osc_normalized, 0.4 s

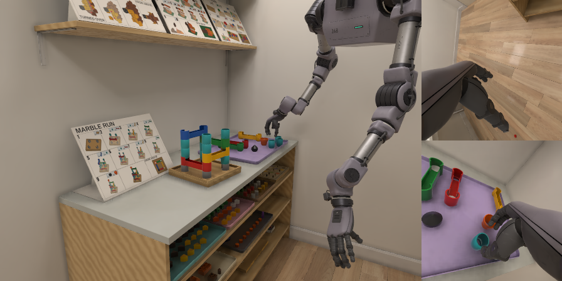R 53 -544 829, 0 1 -100, 14 -99 -1, 49, tips 15 15 124, 23 79 125, 5 79 125, -11 40 66, -27 38 59. L 323 352 662, -40 37 -84, -91 -28 31, 96, tips 15 12 123, 26 -105 124, 5 -106 125, -16 -106 122, -40 -102 103. Base. Camera 1020 961 1224, -34 -91 -24, -94 35 0

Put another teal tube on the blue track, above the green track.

[-0.010, -0.011, -0.221, -0.012, 0.004, 0.001, -0.03, 0.000, 0.007, 0.000, 0.000, 0.000, 0.000, 0.000, 0.000, 0.000, 0.000, 0.000, 0.000, 0.000, 0.000, 0.000, 0.000, 0.000, 0.000, 0.000, 0.000, 0.000, -1.00, 0.000, 0.000, 0.000, 0.000, 0.000, 0.000, 0.000, 0.000, 0.000, 0.000, 0.000, 0.000, 0.000, 0.000, 0.000, 0.000, 0.000, 0.000]
